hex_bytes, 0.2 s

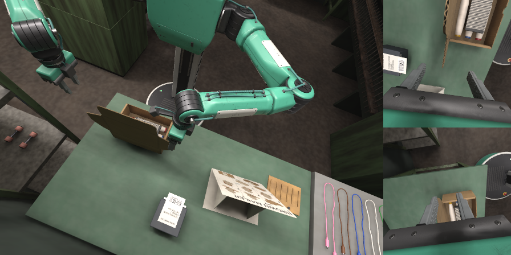R -365 572 419, -1 100 0, 31 0 95, 38. L 32 603 250, -10 99 -3, 31 6 95, 85. Base. Camera 864, 14 89 43, 99 -15 0

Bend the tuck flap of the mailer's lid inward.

5BE7777488187FA80074C8118027FC800800800967800800803
